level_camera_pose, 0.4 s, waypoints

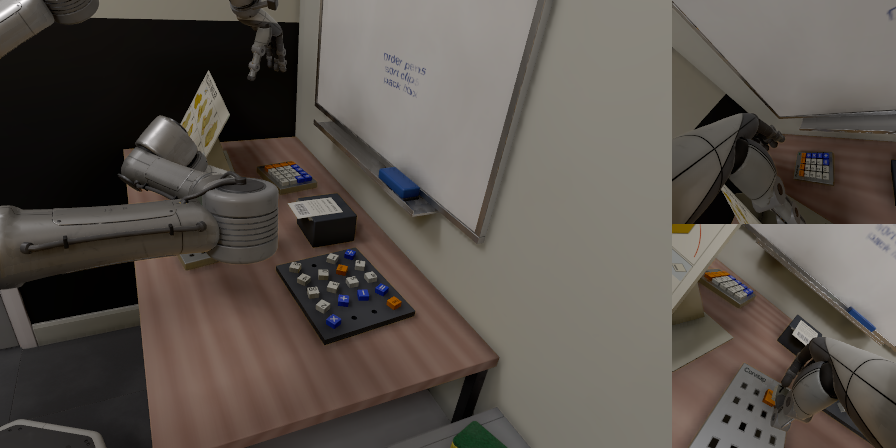R -204 543 902, 2 100 1, 89 -3 46, 5, tips 17 36 122, 18 66 124, 7 48 72, -11 46 63. L -141 266 1132, 0 100 0, -38 0 -92, 104, tips 9 10 133, 25 -112 135, 6 -113 135, -11 -113 131. Base. Camera 1379, 4 51 86, 100 -8 0
R449636475502600501589497546005t500500500i500500500m500500500r500500500 L465566533500600500462500408104t500500500i500500500m500500500r500500500 B500500500

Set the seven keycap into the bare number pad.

R439639483502600502588497547000t499504499i501494497
